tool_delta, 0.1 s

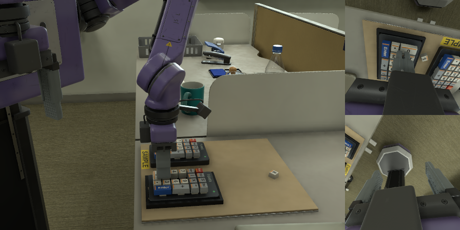R -205 196 420, 0 100 0, -57 0 -82, 94. L -22 409 629, 0 100 0, -9 0 100, 4. Base. Camera 466, 0 40 91, 100 1 0

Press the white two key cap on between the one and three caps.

R500500500 L500501503500500500503 B500500500
